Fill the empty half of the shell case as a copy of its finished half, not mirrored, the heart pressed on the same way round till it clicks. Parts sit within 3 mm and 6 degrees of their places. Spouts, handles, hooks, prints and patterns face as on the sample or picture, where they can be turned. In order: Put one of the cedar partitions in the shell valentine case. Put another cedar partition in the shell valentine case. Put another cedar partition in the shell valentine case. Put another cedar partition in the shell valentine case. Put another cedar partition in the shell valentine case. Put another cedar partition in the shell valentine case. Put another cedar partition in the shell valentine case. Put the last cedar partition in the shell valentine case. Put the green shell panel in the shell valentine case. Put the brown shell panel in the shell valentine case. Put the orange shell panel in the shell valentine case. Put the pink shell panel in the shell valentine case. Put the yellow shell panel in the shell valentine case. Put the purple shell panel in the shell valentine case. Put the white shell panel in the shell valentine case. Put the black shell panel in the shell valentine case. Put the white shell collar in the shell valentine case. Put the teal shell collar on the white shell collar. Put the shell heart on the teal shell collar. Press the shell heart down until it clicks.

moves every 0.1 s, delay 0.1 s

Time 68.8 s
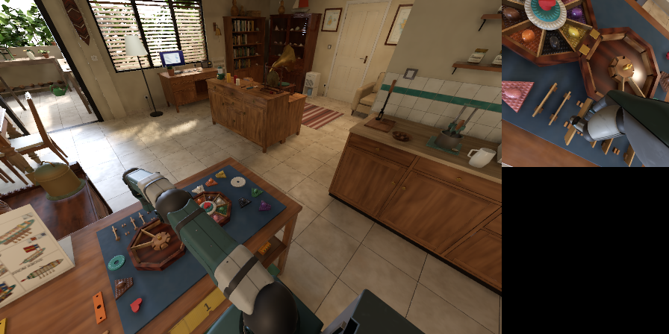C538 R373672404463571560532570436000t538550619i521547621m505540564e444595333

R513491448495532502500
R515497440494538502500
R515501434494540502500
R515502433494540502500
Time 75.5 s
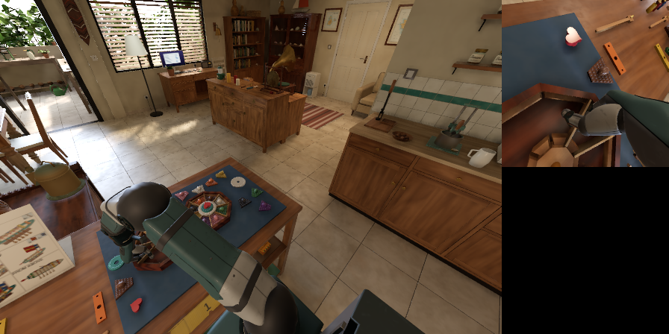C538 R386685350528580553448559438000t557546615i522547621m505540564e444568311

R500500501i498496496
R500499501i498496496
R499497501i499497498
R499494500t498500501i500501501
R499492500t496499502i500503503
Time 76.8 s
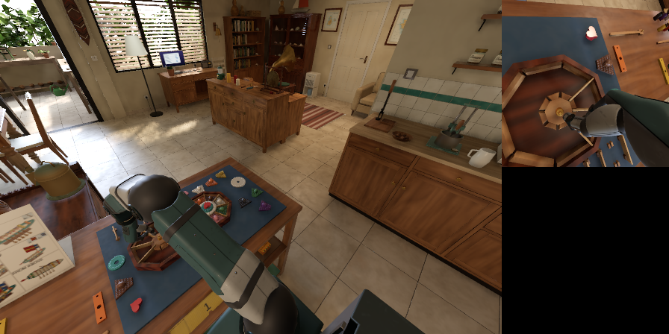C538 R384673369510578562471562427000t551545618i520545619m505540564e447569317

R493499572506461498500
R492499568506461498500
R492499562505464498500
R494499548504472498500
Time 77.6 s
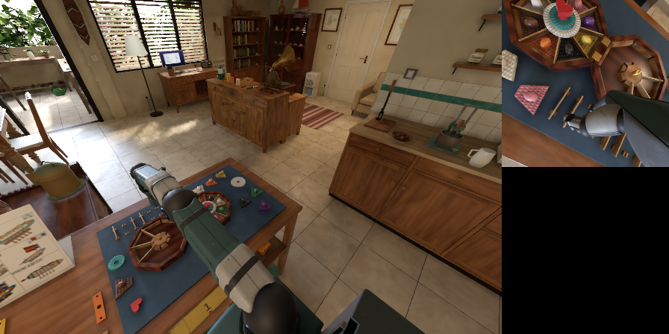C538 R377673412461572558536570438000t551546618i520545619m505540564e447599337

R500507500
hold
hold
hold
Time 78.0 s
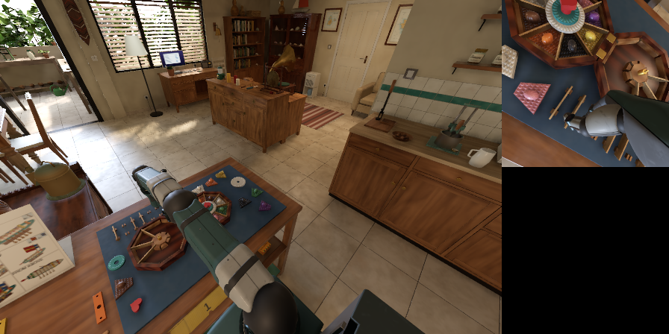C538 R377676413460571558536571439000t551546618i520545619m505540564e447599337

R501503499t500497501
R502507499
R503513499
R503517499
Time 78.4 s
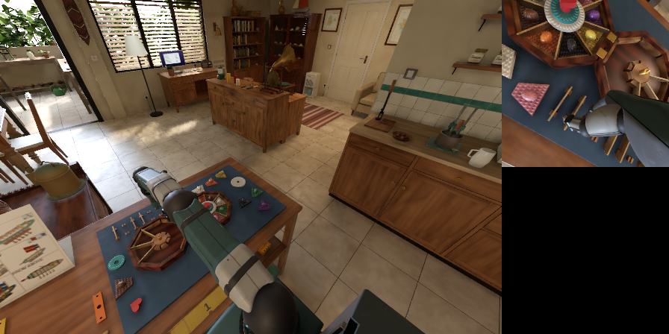C538 R377678412460571558536571439000t551543619i520545619m505540564e447599337

R502520499t500499500
R501519499
R500515500t500501500
R501511500
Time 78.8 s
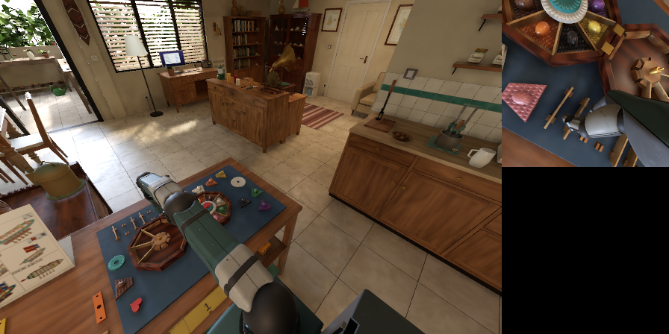C538 R378685412460571558536571439000t551542619i520545619m505540564e446602338

R501507501t500502499
R502504501t500501500
R503502502
R503500503t500501500
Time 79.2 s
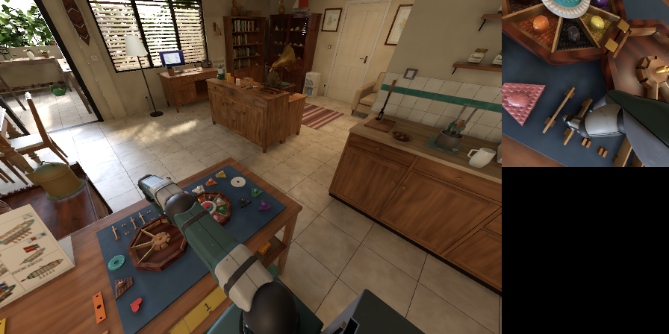C538 R379688412460571559536571439000t551544619i520545619m505540564e446604338

R502500502t500499500
hold
Rt500499500
Ri500499500
Rt495504500
hold
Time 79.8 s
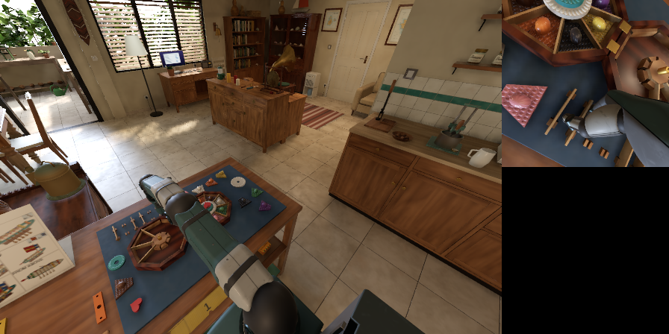C538 R379688413460571559536571439000t551543619i520545619m505540564e447604338

Rt495504500i500500501
Rt495502501i500501501
Rt495501501i500502501
Rt495501500
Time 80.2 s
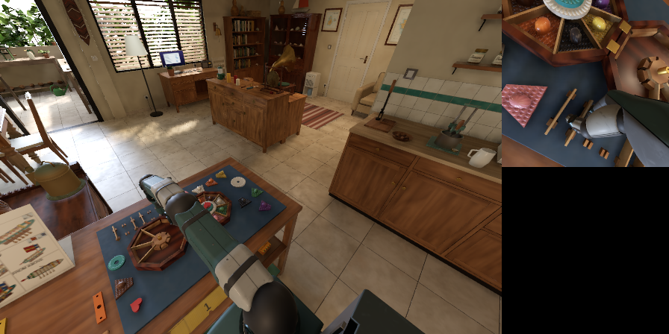C538 R379688413460571559536571439000t545547619i520544620m505540564e447604338

Rt495501500
Rt495502499i500502500
Rt495503499
Rt495504499i500501500
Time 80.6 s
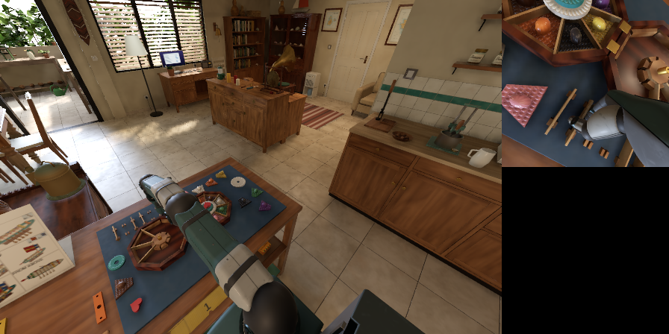C538 R379688413460571559536571439000t539548619i520546620m505540564e447604338

Rt496505499
Rt496504500i500499500
Rt496503500
hold
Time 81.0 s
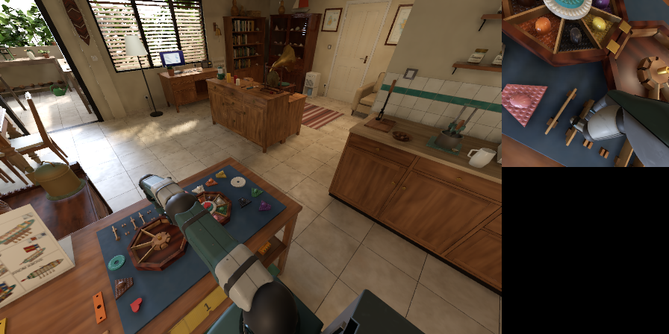C538 R379688413460571559536571439000t537550619i520547620m505540564e447604338

R500500500
R500499500
R500498500
R501496501
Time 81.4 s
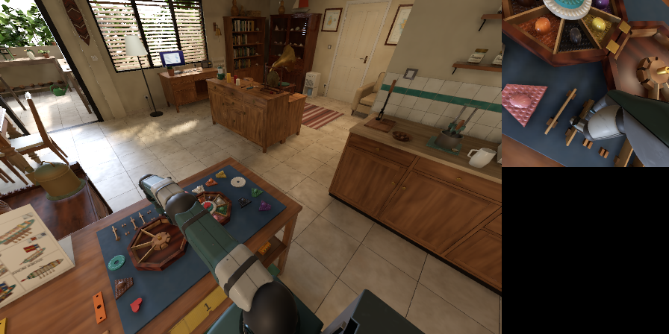C538 R379688413460571558536571439000t537550620i520547620m505540564e447604338

R501494501
R501493500
R500490500
R500486501
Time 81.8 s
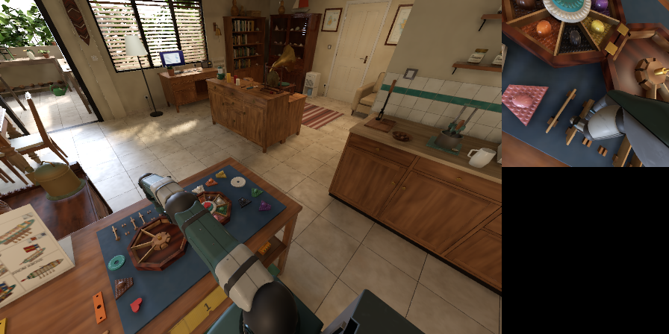C538 R379686413460571559536571439000t537550619i520547621m505540564e447602338

R500485501
R500488500
R500493499
hold
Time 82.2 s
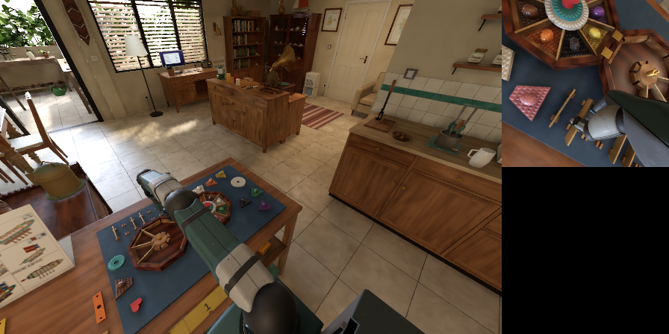C538 R379681413460571559536571439000t536550619i520547621m505540564e447599338

hold
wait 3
R501500501
hold
hold
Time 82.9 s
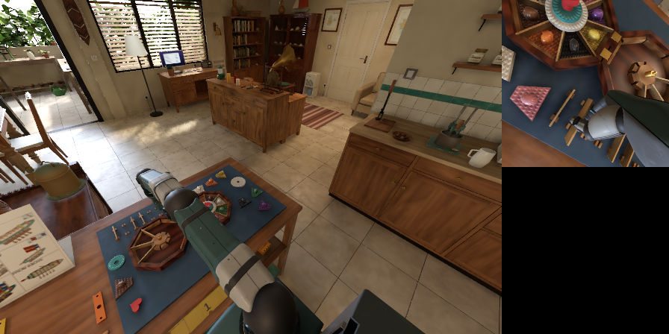C538 R379680413460571559536571439000t536550619i520547621m505540564e447599338

hold
R500497500
R500492500
R501483497500501500500
R502475492499502500500
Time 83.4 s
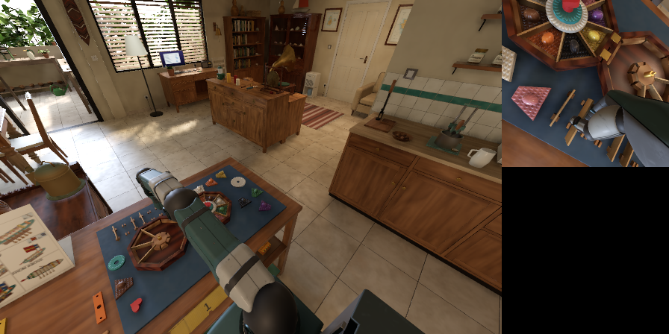C538 R380679413460571559536571439000t536550619i520547621m505540564e448598338

R506475480499504500500
R510481466498507500500
R515489450498510501500
R517496440498511501500
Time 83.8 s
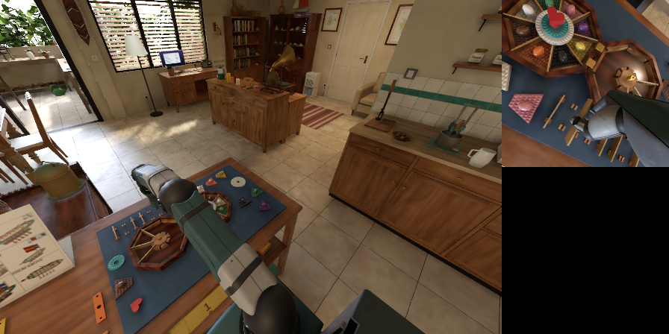C538 R382670405463571560532570436000t536550619i520547621m505540564e449583333

R519500435497512500500
R519501434497512500500
R519501434497511500500
R518501435497510499500
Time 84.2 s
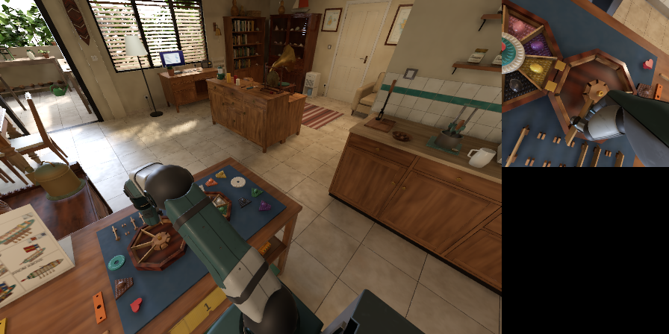C538 R389669380472572563520569430000t536550619i520547621m505540564e454563320

R517501437497509499500
R515502443497508499500
R512502456498506499500
R508503471498504499500
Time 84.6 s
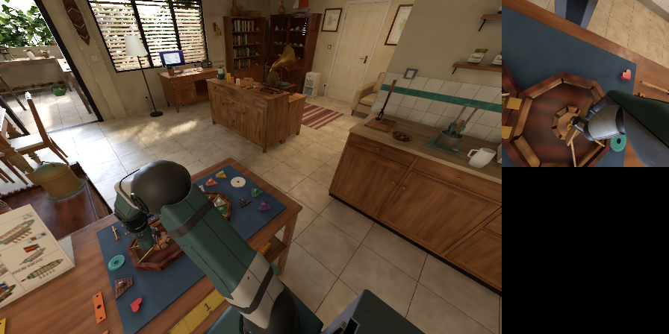C538 R396669358479574564511566426000t536550619i520547621m505540564e457553309

R503507486
R501511495
R500510499
R500507500
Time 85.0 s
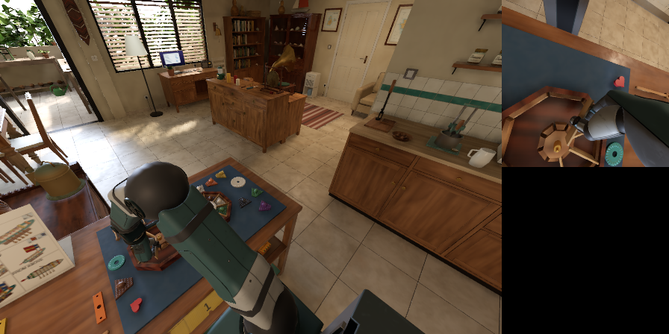C538 R399672347483576563508565424000t536550619i520547621m505540564e457551306

hold
R500501500
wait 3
R500500500
R499500500
hold
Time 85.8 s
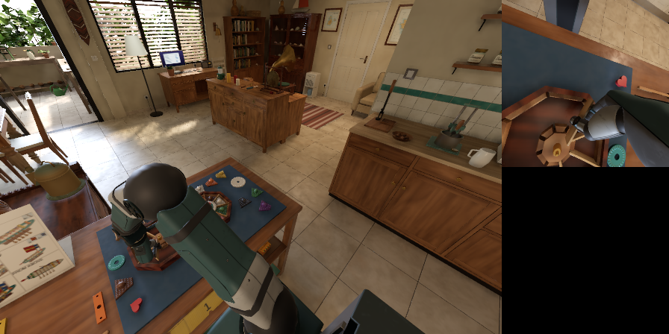C538 R399674347483576563508565424000t536550619i520547621m505540564e456552306

hold
hold
R500504500
R499508501
R499511501
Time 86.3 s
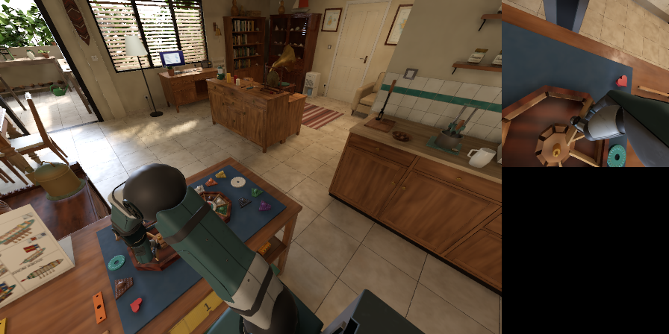C538 R398674347483576563508565424000t536550619i520547621m505540564e456553306

R499512501
R500510501
R500508501
R500505500
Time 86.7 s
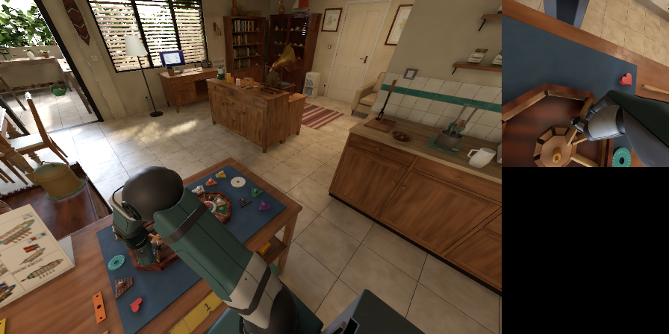C538 R398679348483576563508565424000t536550619i520547621m505540564e454555308

R500503499
R501501498
R501500498
R501500498
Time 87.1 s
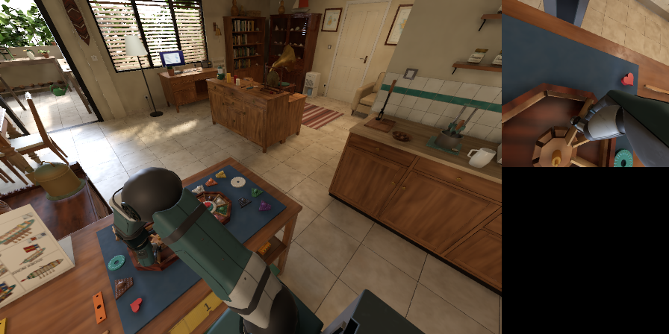C538 R398680347483576563508565424000t536550619i520547621m505540564e453556308

R501500498
R500501498
R500501499
R500501500
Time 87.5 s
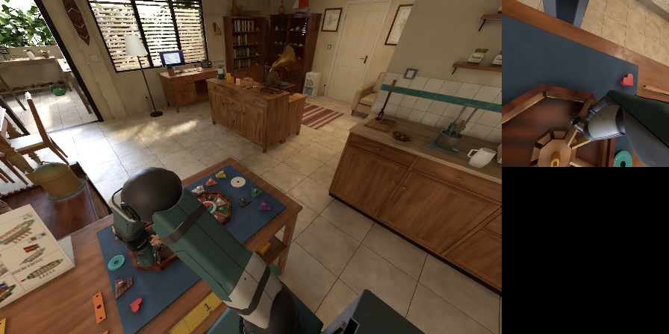C538 R398680347483576563508565424000t536550620i520547621m505540564e453556307

hold
hold
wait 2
R501502499
R501503499
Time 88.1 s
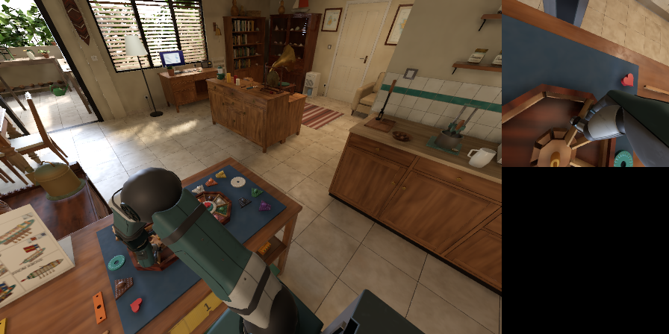C538 R398681347483576563508565424000t536550620i520547620m505540564e453556308

R500504500
R501504500
R502504500
R503504501
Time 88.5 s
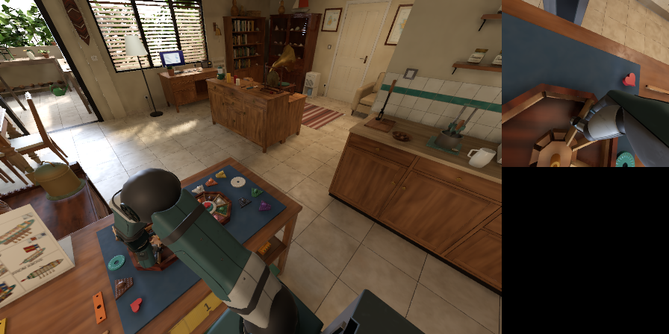C538 R398682347483576563508565424000t536550620i520547620m505540564e452557308

R503505501
R502505500
R501505501
R501504501
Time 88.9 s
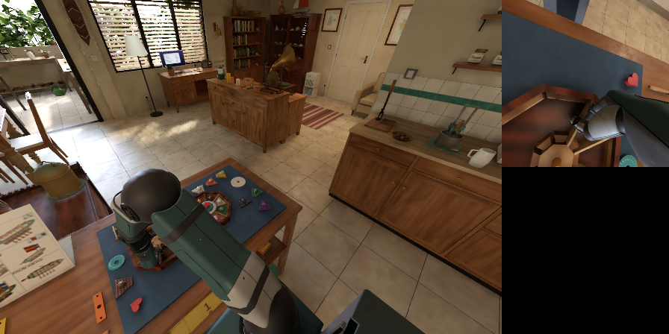C538 R399684347483576563508565424000t536550619i520546620m505540564e452557308

hold
hold
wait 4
Rt498490503i501497499
Rt501484504i501496498
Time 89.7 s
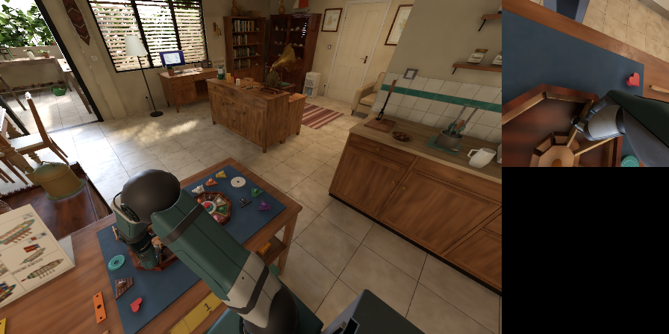C538 R399685347483576563508565424000t536550619i520547620m505540564e451558309

Rt501480504i501495497
Rt502484503
R502500501t502494500
Rt504508498i499497498m500501500
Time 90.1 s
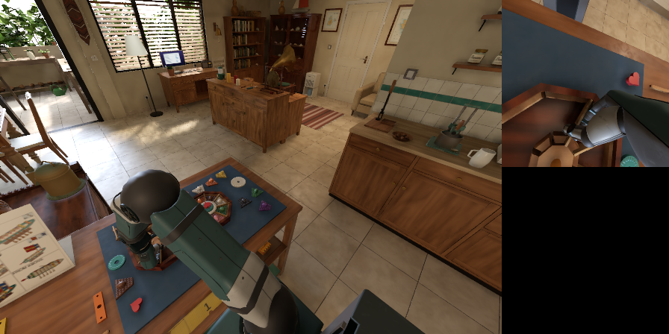C538 R399685347483576563508565424000t539531624i521544619m505540564e452558309

Rt507513496i498498499
Rt508512496i498499500
Rt509508496i498501501m500501501
Ri499503502
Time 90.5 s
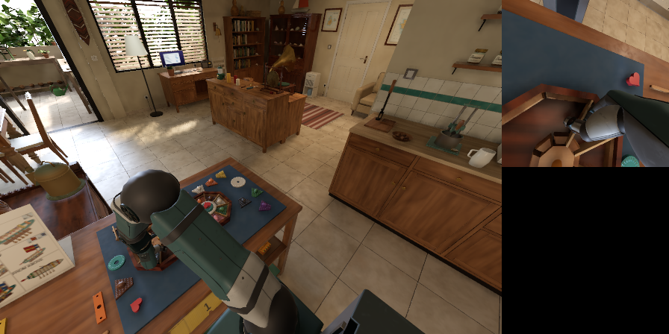C538 R399685347483576563508565424000t545541620i520543618m505541564e451558309

Ri501505503m500500501
R500500500i502506503m500499501
Ri503505503m500498501
R500500499i503504502m500498500
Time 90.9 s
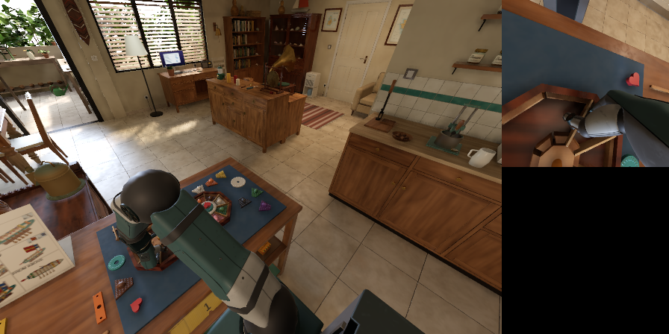C538 R399685347483576563508565424000t551545618i520546620m505541565e451558309

R499500499i503501500m500499499
R499497500i501499498m500500499
R500494500i499497497m500501499
R501492500i497495496
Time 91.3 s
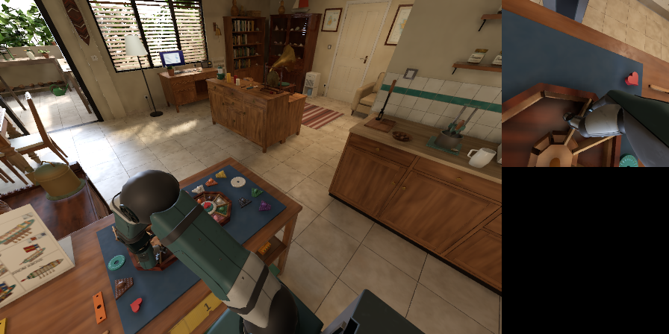C538 R398684347483576563508565424000t551545618i523547620m505539564e451558308

R501490500i498494497
R499482501500501501500i499497499
R498474502500504501500i500501501
R494472506500513502500i500503502
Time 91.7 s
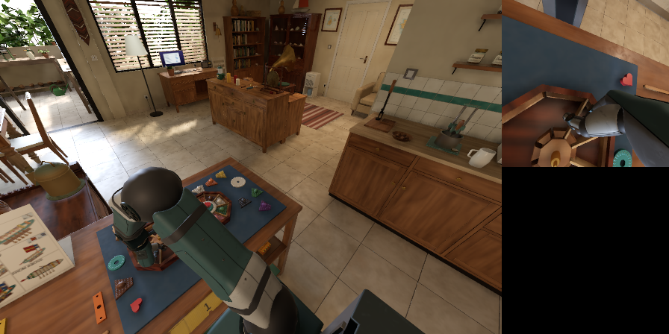C538 R398678347483575563507565424000t551545618i520542617m505540564e454555307

R489478510499523503500i500503502
R482489514498534505500
R477497517497543507500
R475502518496548509500
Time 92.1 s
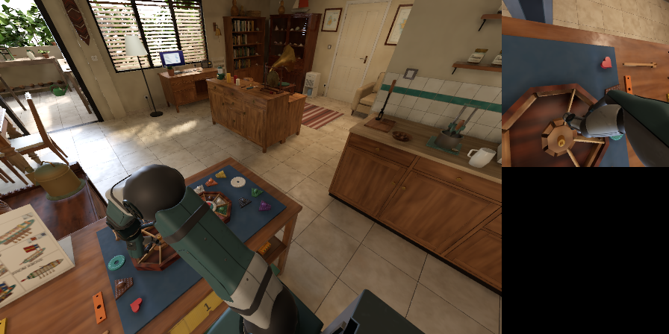C538 R394671351503577564475563426000t551545618i520545619m505540564e455554307

R473503518495548509500
R471503517495548510500
R468503516494548511500
R466503515493548511500
